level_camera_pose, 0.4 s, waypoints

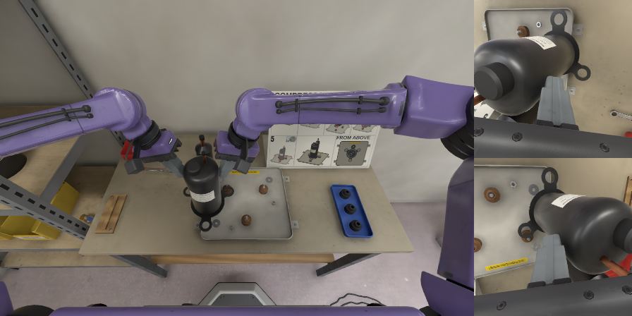R -37 442 297, -36 93 -8, -92 -37 -15, 0. L -152 441 296, 37 93 -7, -92 38 14, 0. Base. Head 0 52. Camera 664, 0 79 61, 100 0 0
R491611324464593492408463485000 L462610324537593493408538514000 B500500500 E500500

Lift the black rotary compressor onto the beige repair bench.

R487607323458590493411457485000 L464607323542591493411542514000 E501499
